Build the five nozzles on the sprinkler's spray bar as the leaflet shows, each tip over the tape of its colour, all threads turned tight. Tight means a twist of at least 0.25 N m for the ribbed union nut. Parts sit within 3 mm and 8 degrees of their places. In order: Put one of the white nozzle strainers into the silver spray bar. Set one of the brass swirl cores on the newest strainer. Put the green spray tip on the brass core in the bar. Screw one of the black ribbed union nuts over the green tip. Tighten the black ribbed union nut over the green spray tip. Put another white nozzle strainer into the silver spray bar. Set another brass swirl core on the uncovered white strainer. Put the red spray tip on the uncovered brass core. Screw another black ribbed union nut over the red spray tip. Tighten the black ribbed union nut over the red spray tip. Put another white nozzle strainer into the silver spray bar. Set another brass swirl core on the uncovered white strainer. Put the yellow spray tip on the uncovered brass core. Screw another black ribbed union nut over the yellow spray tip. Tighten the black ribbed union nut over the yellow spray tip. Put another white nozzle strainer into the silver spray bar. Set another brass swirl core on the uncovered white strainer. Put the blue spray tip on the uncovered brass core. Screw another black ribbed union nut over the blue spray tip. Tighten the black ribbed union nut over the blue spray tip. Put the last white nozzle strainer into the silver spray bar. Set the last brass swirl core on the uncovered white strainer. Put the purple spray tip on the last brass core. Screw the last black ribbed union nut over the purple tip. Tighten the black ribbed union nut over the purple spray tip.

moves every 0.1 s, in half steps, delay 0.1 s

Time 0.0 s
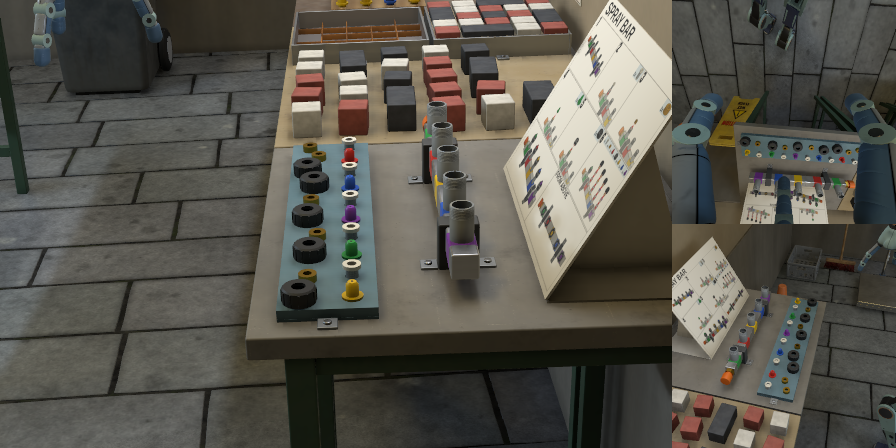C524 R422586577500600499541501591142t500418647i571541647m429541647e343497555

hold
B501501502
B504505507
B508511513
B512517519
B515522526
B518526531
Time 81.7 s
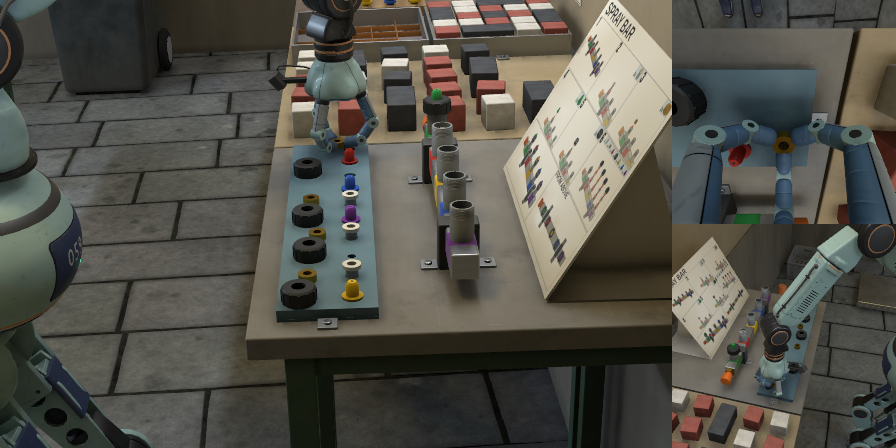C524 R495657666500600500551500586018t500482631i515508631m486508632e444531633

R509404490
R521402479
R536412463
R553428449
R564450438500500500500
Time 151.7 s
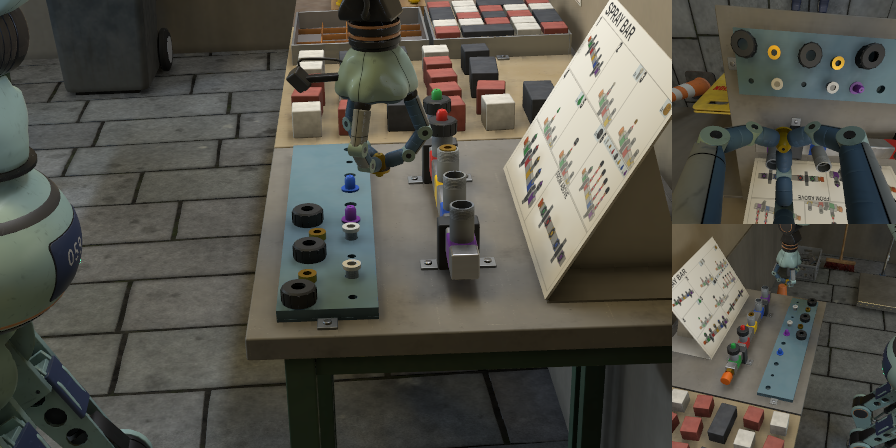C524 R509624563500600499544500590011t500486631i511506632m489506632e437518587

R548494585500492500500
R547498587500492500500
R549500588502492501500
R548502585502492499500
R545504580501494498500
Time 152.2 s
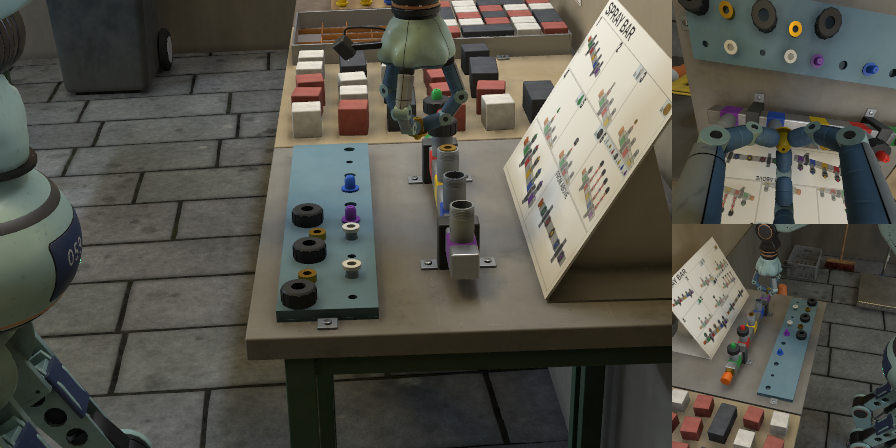C524 R523623587499600500537501593011t500486631i511506632m489506632e445523595

R540504575501496498500
R530506559
R522508538
R511506518
hold
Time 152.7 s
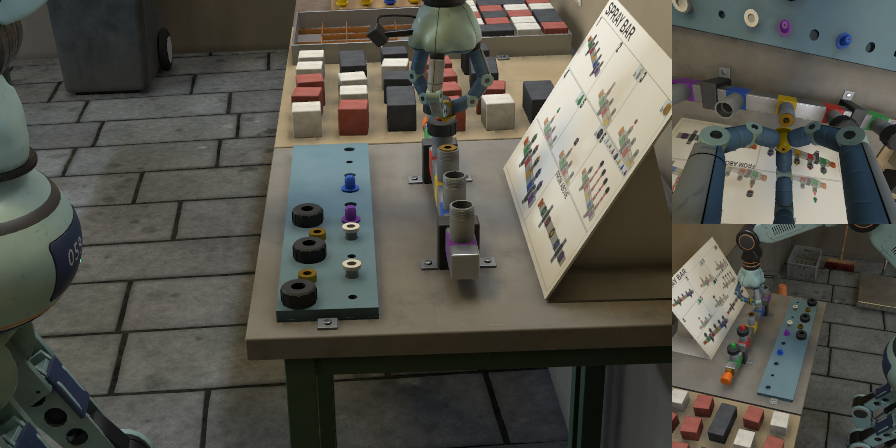C524 R532624604500600500534500594011t500486631i511506632m489506632e451530603

hold
hold
hold
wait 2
R500518500
R500534500
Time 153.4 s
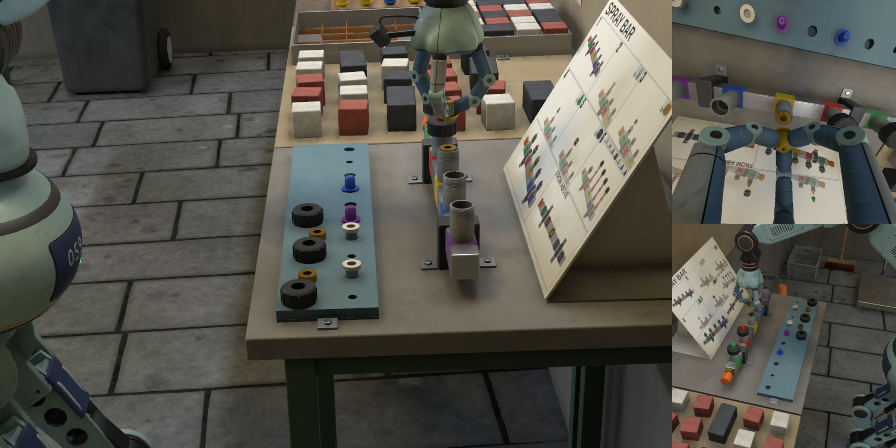C524 R533624605500600500534500594011t500486631i511506632m489506632e451530603

R500538500
R500534500
R500528500
R500520500
R500514500
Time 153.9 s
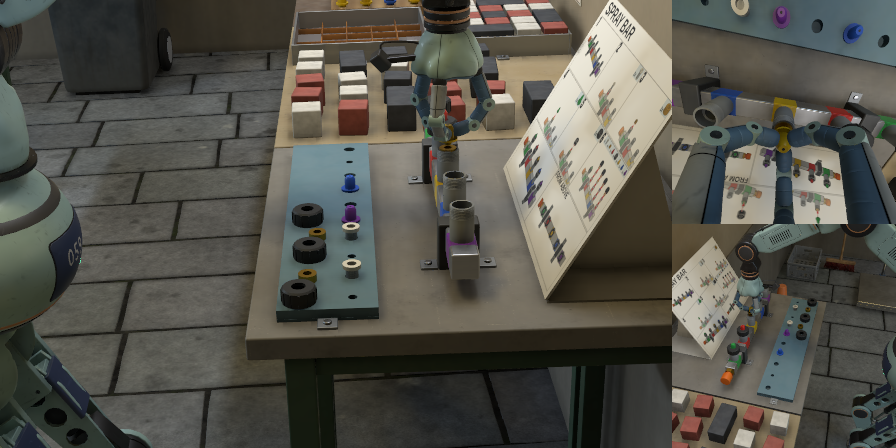C524 R533633605500600500534500594011t500486631i511506632m489506632e454533603

R500508500
R500504500
Rm506495496
hold
Ri494496496
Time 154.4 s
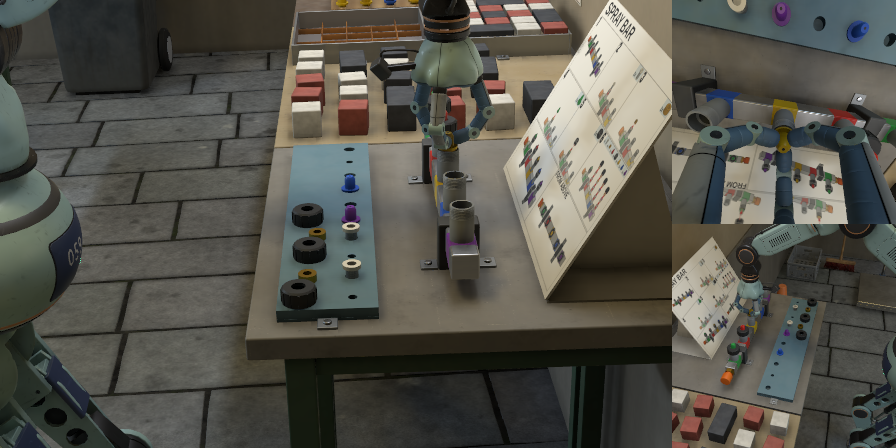C524 R533636605500600500534500594011t500486631i511506632m489506632e454534603

Rt500503499i496497497m505497497
Rt500501499i498499499m502499499
Rt500499500i501501500m499501500
Rt500497500i503502500m497502500
Rt500495500i504503500m496502500
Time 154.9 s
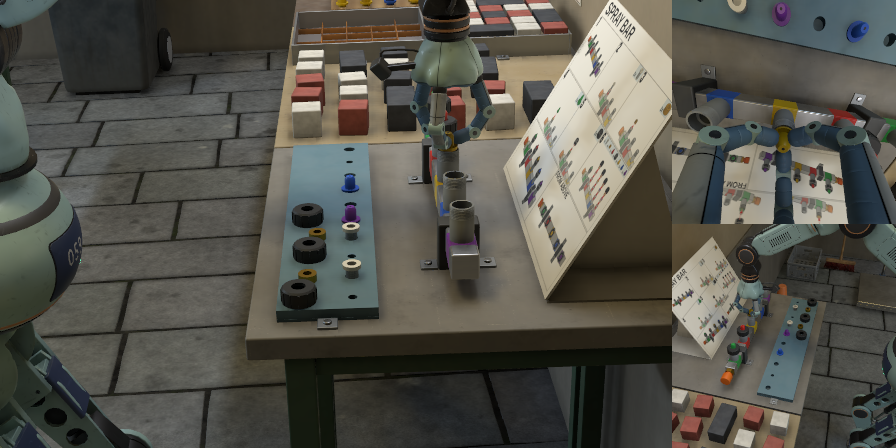C524 R533635605500600500534500594013t500485632i512507632m487507632e454534603

Rt500483502i515509500m484509500
Rm486508500
Rm490506500
Rt500497500
Rm499501500
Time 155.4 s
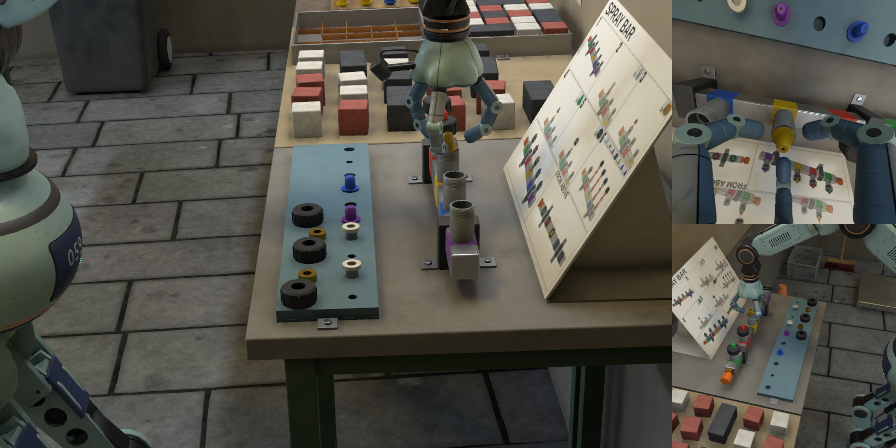C524 R533636605500600500534500594047t500468634i527515632m473515632e454534603

R500496500t500500499
R500478500
R494460500t500500499
R462454495500498500500
R426460490499496502500i500500501
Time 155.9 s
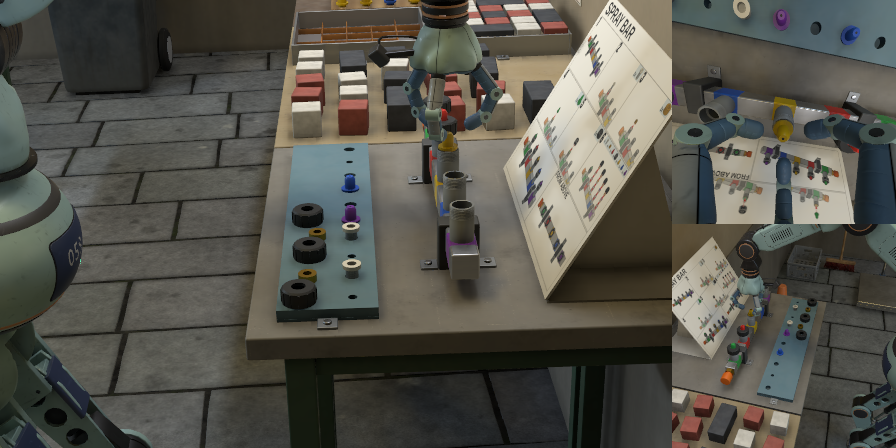C524 R531630605501600500534500594048t500468633i528516632m472516632e453532603

R404474486499492502500
R396492486499490502500
R392506485500490500500
R394516485500488500500
R400532487499488502500
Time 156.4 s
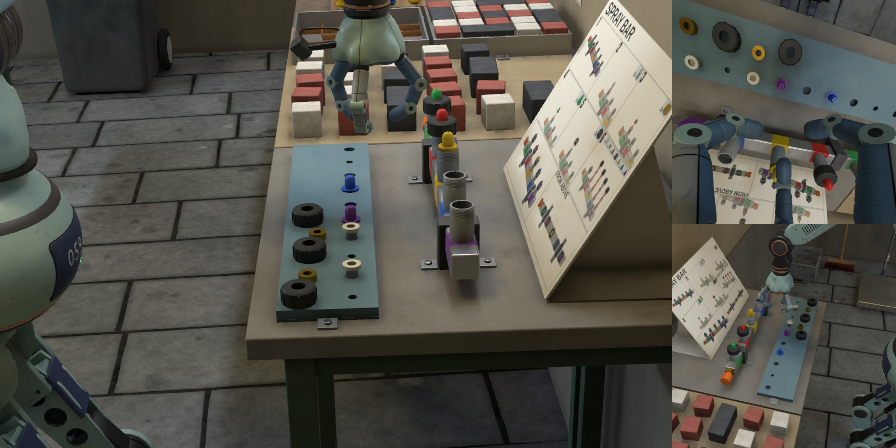C524 R504626601501600500526500597048t500468632i528516633m472516632e434514601

R410550488499488502500
R430568490499490502500
R452578492499492502500
R476570497
R490550499499498502500
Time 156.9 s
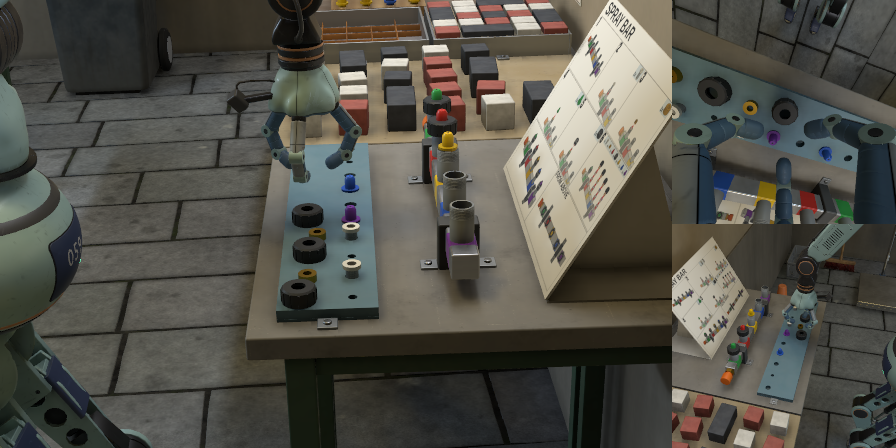C524 R485643598500600500517500599048t500468632i528516633m472516632e429511600

R498526499
hold
R500500500
hold
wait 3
R500514500
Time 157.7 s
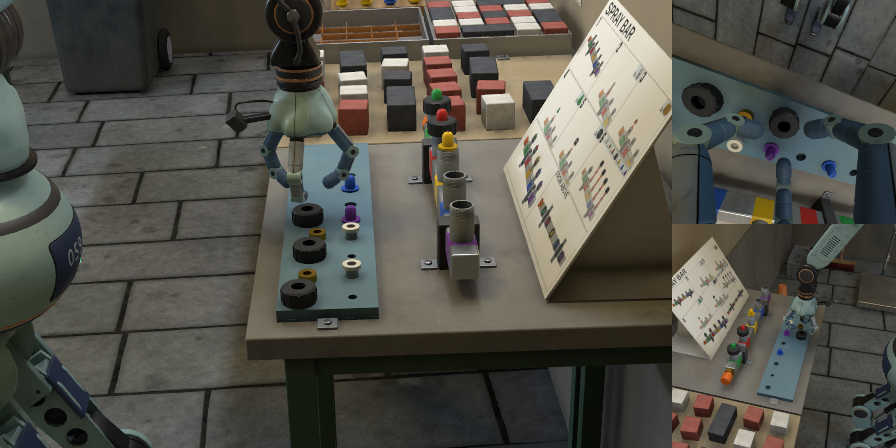C524 R484648598500600500516500599048t500468632i528516633m472516632e434514600

R500530500
R500534500
R500530500
R500526500
R500520500
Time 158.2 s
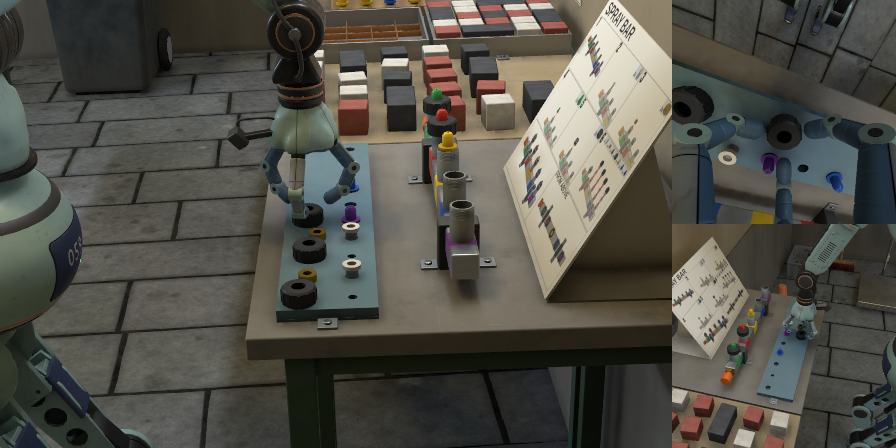C524 R484654598500600500516500599048t500468632i528516633m472516632e438517600

R500514500
R500508500
hold
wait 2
Rt500505500i496498499m504498500
hold
